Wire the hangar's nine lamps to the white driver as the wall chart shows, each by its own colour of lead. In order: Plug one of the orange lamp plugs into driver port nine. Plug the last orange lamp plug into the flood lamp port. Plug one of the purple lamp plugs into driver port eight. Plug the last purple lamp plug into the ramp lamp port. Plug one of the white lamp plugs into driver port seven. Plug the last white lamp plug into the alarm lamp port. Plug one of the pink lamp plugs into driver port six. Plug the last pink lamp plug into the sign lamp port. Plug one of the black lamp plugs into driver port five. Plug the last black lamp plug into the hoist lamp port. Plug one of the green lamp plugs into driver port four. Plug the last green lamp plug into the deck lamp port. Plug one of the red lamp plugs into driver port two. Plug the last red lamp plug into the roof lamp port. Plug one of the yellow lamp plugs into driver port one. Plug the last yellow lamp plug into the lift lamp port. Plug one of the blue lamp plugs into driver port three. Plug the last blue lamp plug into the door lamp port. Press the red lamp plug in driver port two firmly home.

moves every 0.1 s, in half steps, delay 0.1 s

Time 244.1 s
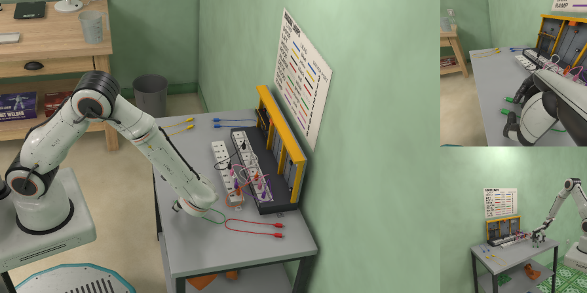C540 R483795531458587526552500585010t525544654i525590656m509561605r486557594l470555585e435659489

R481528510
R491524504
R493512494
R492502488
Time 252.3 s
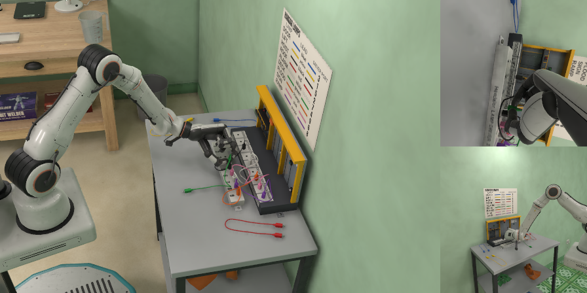C540 R527790577562548438574491567000t525551654i527579657m509564589r485561579l469560572e425673546

R493498523
R495498525
R493498523
R497498516
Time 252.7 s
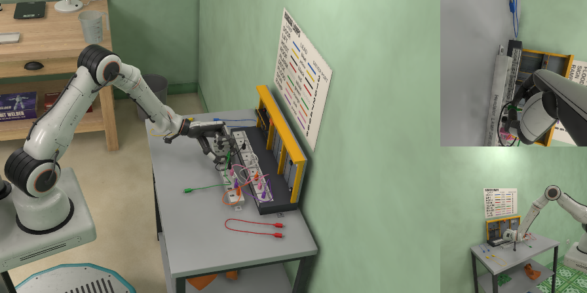C540 R526790583562548438574491567000t525551654i527579657m509564589r485561579l469560572e424675549

R497498503
R501496486
R503494478
R504496480
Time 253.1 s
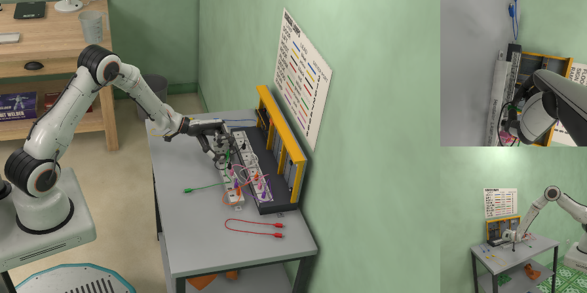C540 R526790583562548438574491567000t525551654i527579657m509564589r485561579l469560572e424674548

R503496486
R502500492
R499504496
R499506496502500498500
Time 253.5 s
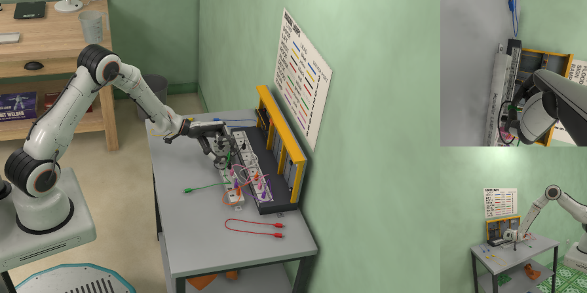C540 R526790581562549438574491567000t525551654i527579657m509564589r485561579l469560572e425674548

R499506496503500497500
R499508496503500497500t500510496
R499508496503500497500t501512495i502488494
Rt502514493i502486492
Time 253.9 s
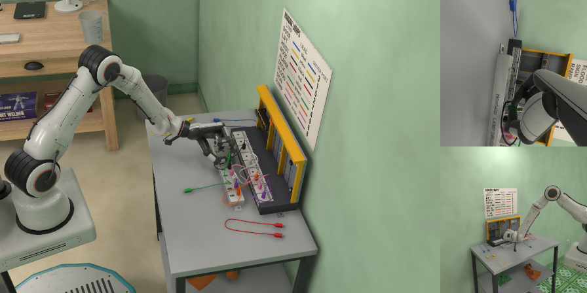C540 R526791581563548439573488567000t525552654i527579657m509564589r485561579l469560572e425675548

R499506494t502516492i502484491
Rt503518491i503482489
Rt503520490i504480488
hold
